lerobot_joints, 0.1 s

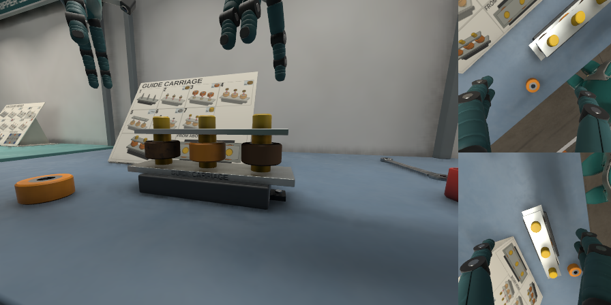R joints 139 37 -69 89 -66 102 104, 427 45 199, 0 -1 -100, -96 29 0, 126, tips 0 -75 146, 12 74 147, -12 74 147. L joints 112 101 -51 108 -55 108 -88, 399 324 211, -5 -18 -98, -68 -71 16, 126, tips 0 75 145, 12 -74 147, -12 -74 147. Torso joints 369. Base. Camera 182 26 101, 95 27 -14, 28 -96 0
{"right_j1.pos": 138.8, "right_j2.pos": 37.1, "right_j3.pos": -69.3, "right_j4.pos": 89.2, "right_j5.pos": -66.3, "right_j6.pos": 102.0, "right_j7.pos": 104.0, "right_grip.pos": 100, "right_thumb_x.pos": 0.0, "right_thumb_y.pos": -75.0, "right_thumb_z.pos": 145.5, "right_index_x.pos": 11.5, "right_index_y.pos": 73.7, "right_index_z.pos": 146.7, "right_middle_x.pos": -11.5, "right_middle_y.pos": 73.7, "right_middle_z.pos": 146.7, "left_j1.pos": 112.4, "left_j2.pos": 100.9, "left_j3.pos": -51.1, "left_j4.pos": 108.5, "left_j5.pos": -55.0, "left_j6.pos": 107.9, "left_j7.pos": -87.7, "left_grip.pos": 100, "left_thumb_x.pos": 0.0, "left_thumb_y.pos": 75.1, "left_thumb_z.pos": 145.4, "left_index_x.pos": 11.5, "left_index_y.pos": -74.0, "left_index_z.pos": 146.6, "left_middle_x.pos": -11.5, "left_middle_y.pos": -74.0, "left_middle_z.pos": 146.5, "t1.pos": 368.8, "forward.pos": 0.0, "left.pos": 0.0, "turn_left.pos": 0.0}

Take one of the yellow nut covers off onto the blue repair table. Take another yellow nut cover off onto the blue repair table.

{"right_j1.pos": 138.8, "right_j2.pos": 37.2, "right_j3.pos": -69.3, "right_j4.pos": 89.3, "right_j5.pos": -66.3, "right_j6.pos": 101.9, "right_j7.pos": 104.1, "right_grip.pos": 100, "right_thumb_x.pos": 0.0, "right_thumb_y.pos": -74.9, "right_thumb_z.pos": 145.6, "right_index_x.pos": 11.5, "right_index_y.pos": 73.6, "right_index_z.pos": 146.8, "right_middle_x.pos": -11.5, "right_middle_y.pos": 73.6, "right_middle_z.pos": 146.8, "left_j1.pos": 119.3, "left_j2.pos": 94.9, "left_j3.pos": -57.4, "left_j4.pos": 109.9, "left_j5.pos": -57.9, "left_j6.pos": 107.2, "left_j7.pos": -90.7, "left_grip.pos": 100, "left_thumb_x.pos": 0.0, "left_thumb_y.pos": 75.1, "left_thumb_z.pos": 145.4, "left_index_x.pos": 11.5, "left_index_y.pos": -74.0, "left_index_z.pos": 146.6, "left_middle_x.pos": -11.5, "left_middle_y.pos": -74.0, "left_middle_z.pos": 146.5, "t1.pos": 369.2, "forward.pos": 0.0, "left.pos": 0.0, "turn_left.pos": 0.0}
